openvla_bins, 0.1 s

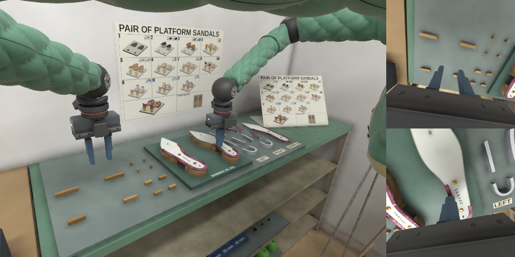R 101 56 857, -4 93 38, 88 -15 45, 0. L -254 78 609, -4 93 37, 80 -19 57, 34. Camera 441, 4 -93 -37

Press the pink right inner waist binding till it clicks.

128 130 128 128 128 128 0 128 128 128 128 128 128 78
